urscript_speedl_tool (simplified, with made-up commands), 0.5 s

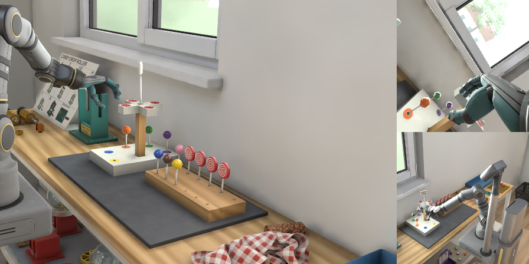R -269 330 1532, 52 84 15, 71 -52 47, 41, tips 13 12 105, 17 66 105, 3 66 105. Base. Camera 546, 1 26 96, 100 -5 0

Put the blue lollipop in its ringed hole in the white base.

speedl(in_tool([-0.230, 0.007, 0.039, 0.09, 0.19, 0.59]), a=5)
rq_move(124)
set_thumb([0.000, 0.000, 0.000])
set_index([0.000, 0.000, 0.000])
set_middle([0.000, 0.000, 0.000])
set_base([0.000, 0.000, 0.000])
